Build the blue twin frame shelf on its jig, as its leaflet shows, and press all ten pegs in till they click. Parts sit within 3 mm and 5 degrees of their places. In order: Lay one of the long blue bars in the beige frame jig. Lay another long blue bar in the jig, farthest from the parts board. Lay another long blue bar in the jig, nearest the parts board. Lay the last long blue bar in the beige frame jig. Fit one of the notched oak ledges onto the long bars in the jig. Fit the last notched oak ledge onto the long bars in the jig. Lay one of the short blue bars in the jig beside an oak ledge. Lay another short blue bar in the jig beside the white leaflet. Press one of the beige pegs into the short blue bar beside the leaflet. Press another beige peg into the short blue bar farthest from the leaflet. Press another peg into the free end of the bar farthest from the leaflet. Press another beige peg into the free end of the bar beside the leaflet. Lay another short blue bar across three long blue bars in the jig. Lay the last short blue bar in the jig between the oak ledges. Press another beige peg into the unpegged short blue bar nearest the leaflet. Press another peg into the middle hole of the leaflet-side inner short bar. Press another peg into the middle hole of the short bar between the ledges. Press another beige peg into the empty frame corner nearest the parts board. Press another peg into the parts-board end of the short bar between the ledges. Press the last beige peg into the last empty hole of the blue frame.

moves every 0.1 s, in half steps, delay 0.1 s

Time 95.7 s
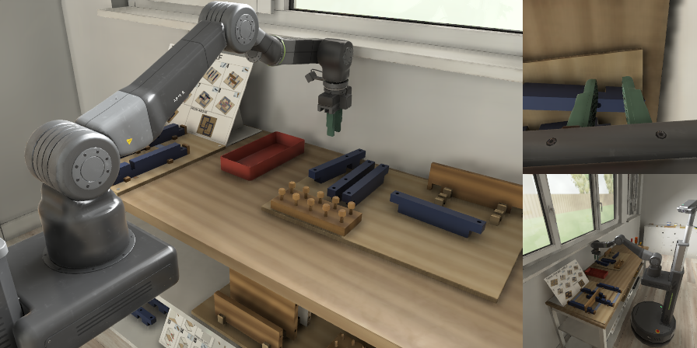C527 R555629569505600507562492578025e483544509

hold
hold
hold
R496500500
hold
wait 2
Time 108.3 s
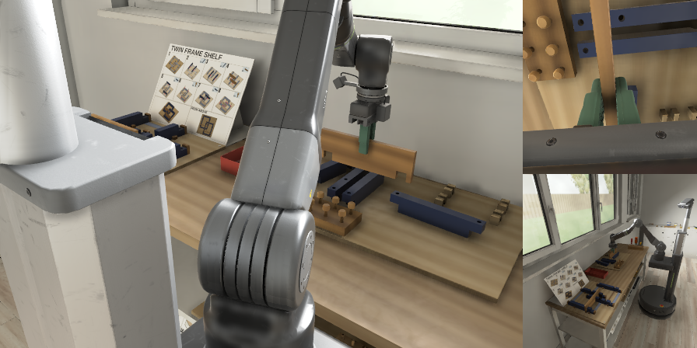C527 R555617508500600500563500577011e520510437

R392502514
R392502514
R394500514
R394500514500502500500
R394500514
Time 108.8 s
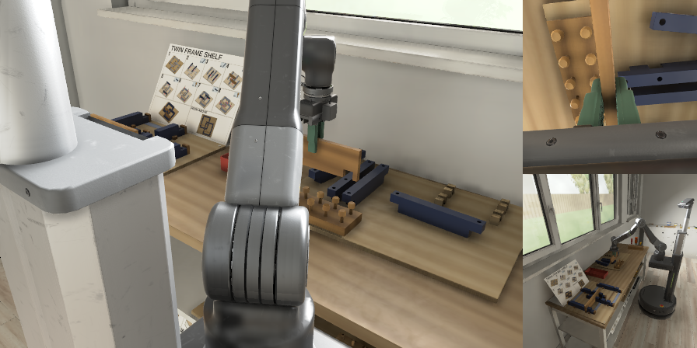C527 R528618512501600500564500577011e505508438

R392502514
R394502514
R394502516
R394500514
R392500514
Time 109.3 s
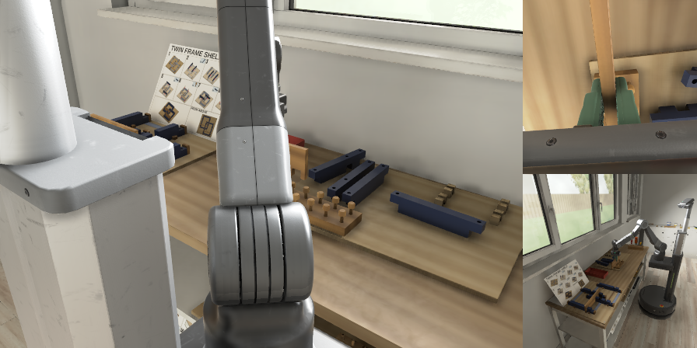C527 R498619517501600500564500577011e490509439

R392500514
R394502514500500502500
R394500514
R394500516
R392502514
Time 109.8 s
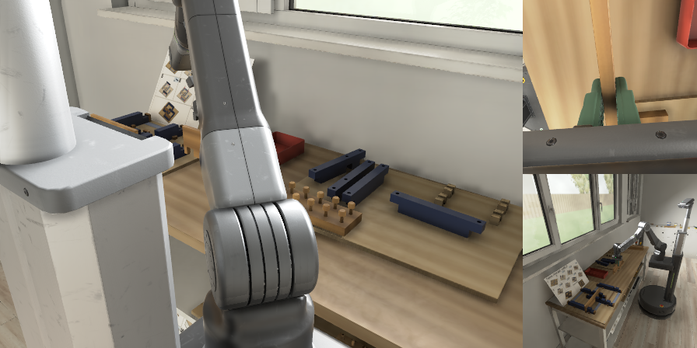C527 R468620521500600500564500577011e475514441

R394504514
R394506514
R398510514
R406514512
R432518508
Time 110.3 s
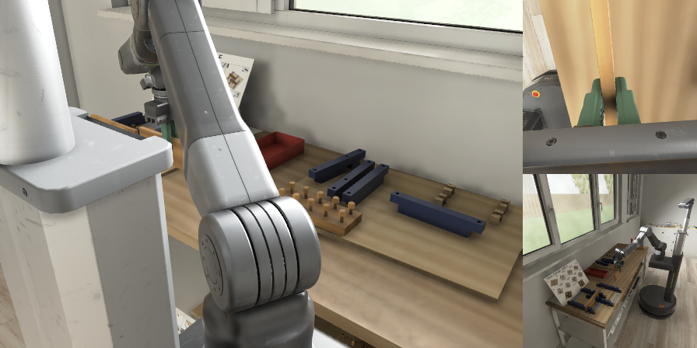C527 R437624525501600500564500577011e461524444

R460520504
R482512502
hold
hold
R502496498500502500500
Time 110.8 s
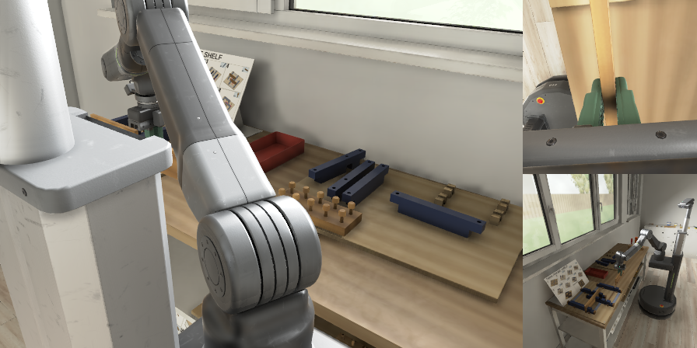C527 R434626526500600500564500577011e457528445

hold
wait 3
R502498496
R504498496
hold
hold
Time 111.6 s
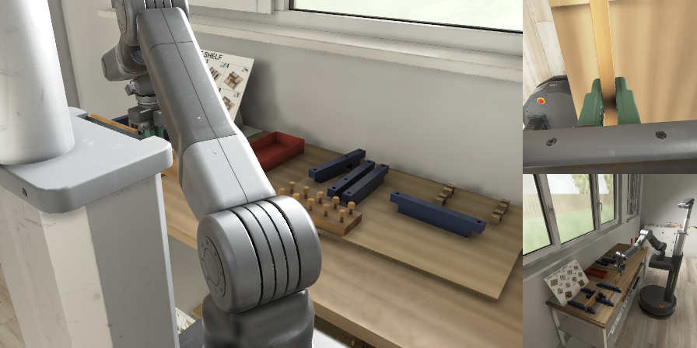C527 R434626526500600500565500576011e458528445

hold
B500503500
B500512500
B501525500
B502537500
B502547500
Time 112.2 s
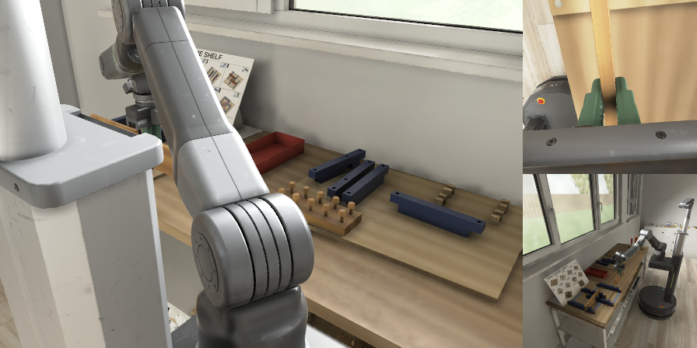C527 R427626532500600500565500576011e450528452

B501554500
R500496498 B502558500
B502559500
B502558500
B502553499
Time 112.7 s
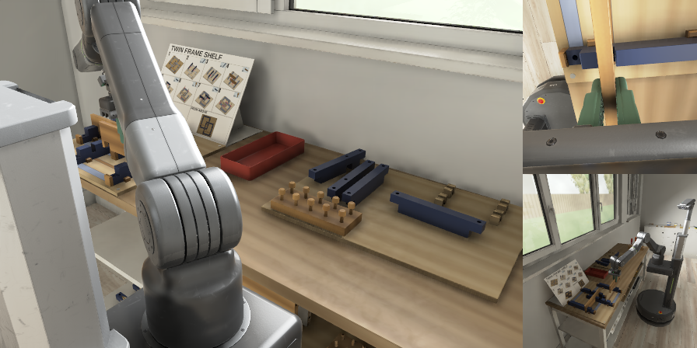C527 R405626551500600500565500576011e427528472

B502545500
B501536500
B500525500
B500512500
hold
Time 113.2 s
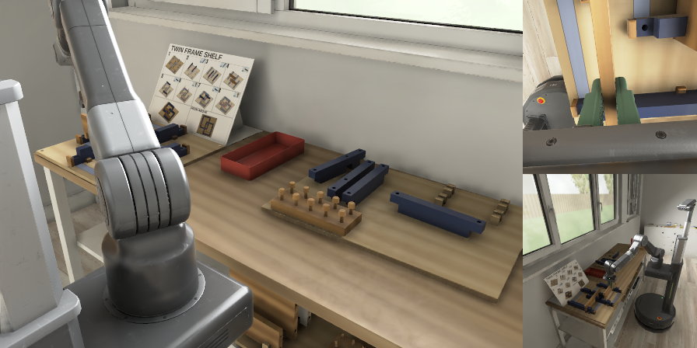C527 R390626565500600499565500576011e414527484

hold
hold
hold
hold
hold
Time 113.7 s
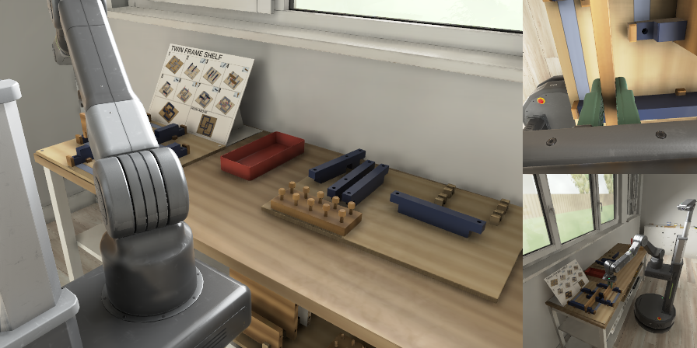C527 R390626565500600500565500576011e414528484

hold
R502506496
R504516494
R502520496
R502522498
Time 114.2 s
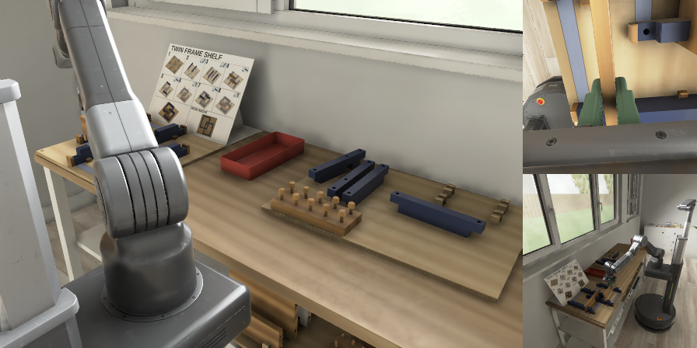C527 R391630564500600500565500576011e414529484

R500524498
R502524496
R502518496502500500500
R500512498
R500510498
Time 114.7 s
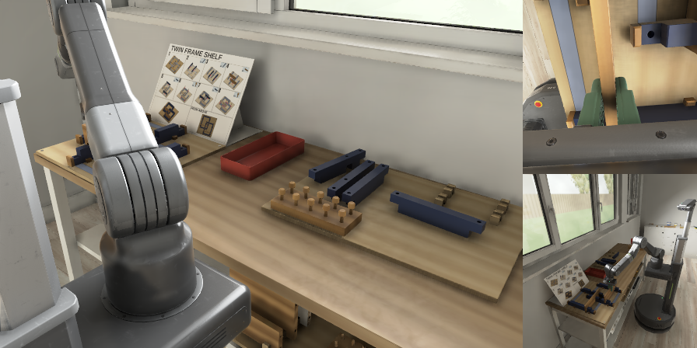C527 R391635564500600500565500576011e413531486

R500512498
R500514498
R502516498
R502516498
R502514498
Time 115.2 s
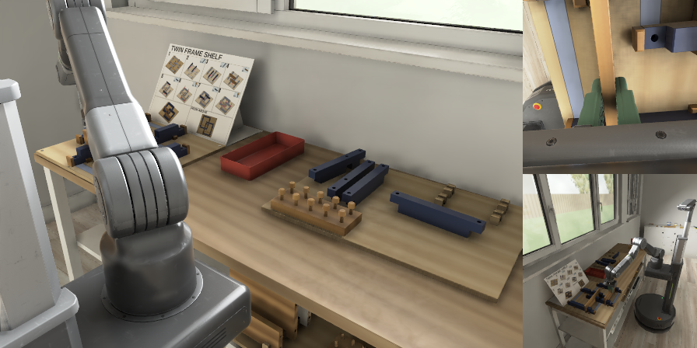C527 R391641564500600500565500576011e412533487

R500510498
R500504498
hold
R502500498
hold
hold
R500498498
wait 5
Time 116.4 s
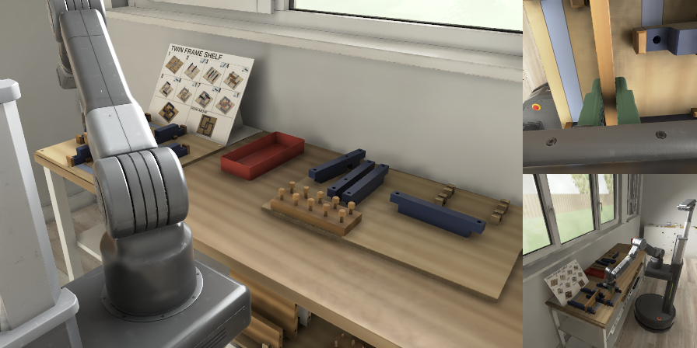C527 R391642564500600500565500576011e412534487

hold
hold
R500498498500500500510
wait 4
R502498498
hold
hold
R500494498
R500480498
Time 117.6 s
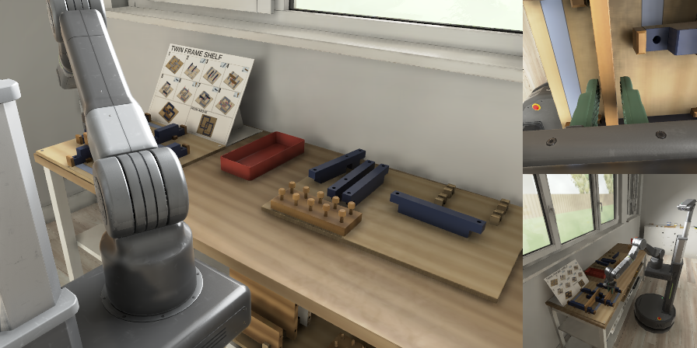C527 R391641564500600500565500576021e412534487

R502458496
R512432494500502502500
R526414492500506502509
R550418486500512500500
R570432480500518500500
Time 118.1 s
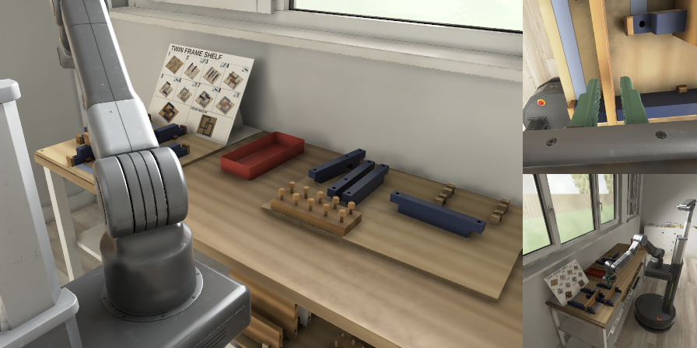C527 R399622562500600500570500572030e418523482

R588454476500522500500
R598474474500524500500
R602490474500524498500
R602500474500524498500
R602506472500526500500
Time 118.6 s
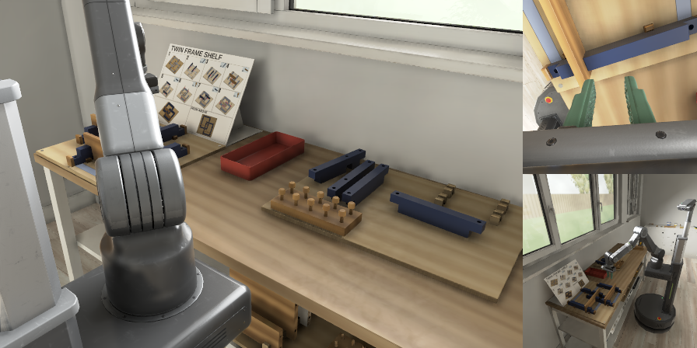C527 R426618556500600501584500554030e432511477

R602508472500526500500
R602508472498524500500
R602508472498524500500
R602508472500526500500
R602508472500526498500
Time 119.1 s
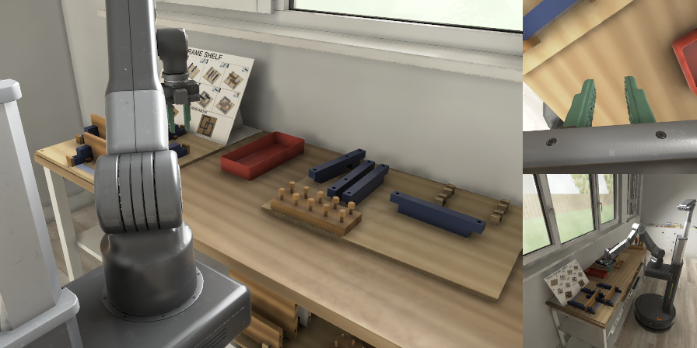C527 R454621549499600500595501532030e446507475

R602508472500524498500
R602508474500524500500
R602508472500524500500
R602508472500524498500
R602508472500526498500
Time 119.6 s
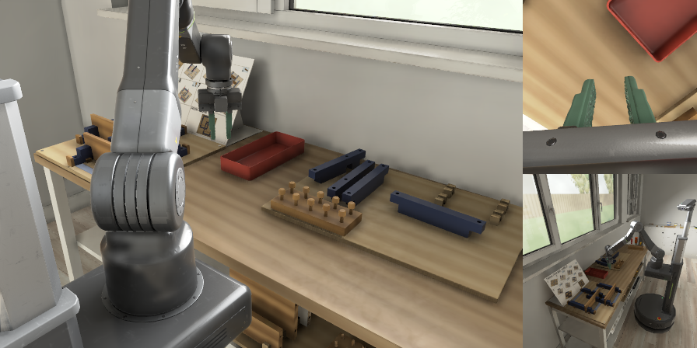C527 R480623543500600500599500511030e460505474

R602508472500526500500
R600508472500524500500
R600508472500524498500
R602508472500526498500
R602508474500526500500
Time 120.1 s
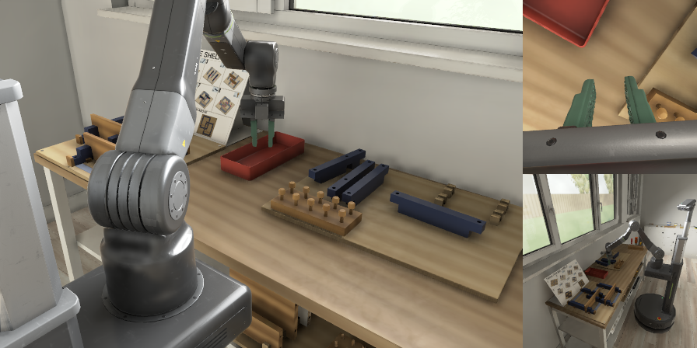C527 R511626536500600500599500484030e474507474

R602508472500524500500
R602508472500524500500
R600508472500524498500
R600508474500524498500
R600508474500526500500
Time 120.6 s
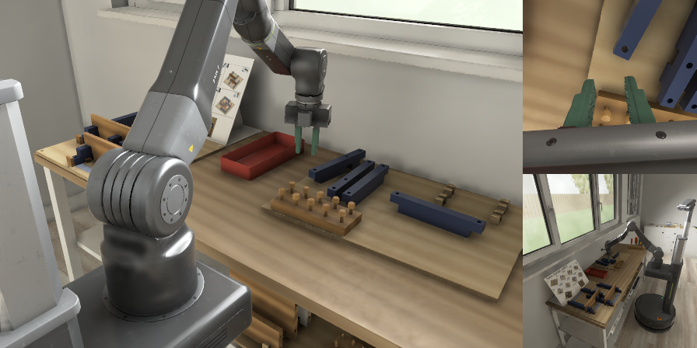C527 R539629529499600500592500461030e490512473

R602510472500526500500
R602512472500524498500
R598514472500524498500
R590516476500522500500
R578520480500520500500
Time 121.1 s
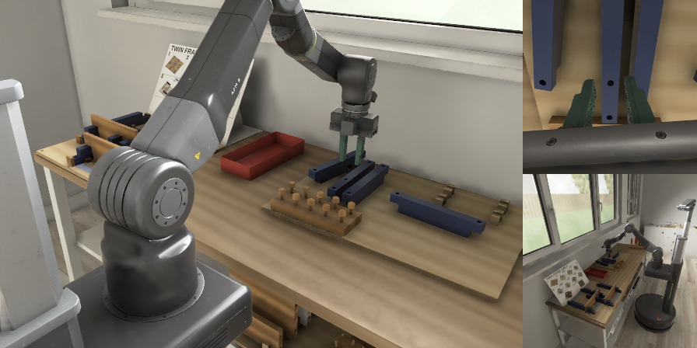C527 R566633522499600500581501442030e506521473

R554524484500514498500
R532522490502508498500
R514510496
hold
hold
